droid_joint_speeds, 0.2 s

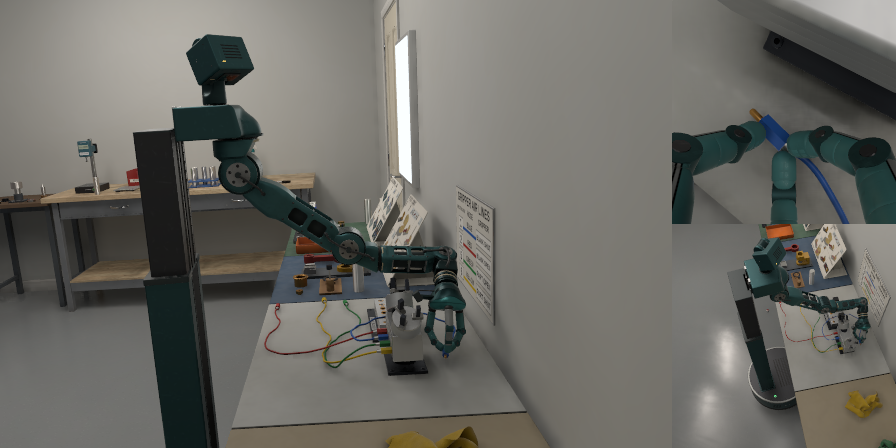R joints 5 46 39 -64 -95 -87, 560 -203 37, -15 -40 -91, 14 90 -42, 14, tips 0 -25 153, 10 6 148, -8 5 149. Torso joints 654. Base. Camera 158 -1512 646, 10 97 -20, 99 -12 -6

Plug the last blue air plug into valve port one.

[-0.01, -0.03, 0.15, -0.01, -0.06, -0.10, 1.00, 0.000, 0.000, 0.000, 0.000, 0.000, 0.000, 0.000, 0.000, 0.000, 0.088, 0.000, 0.000, 0.00]
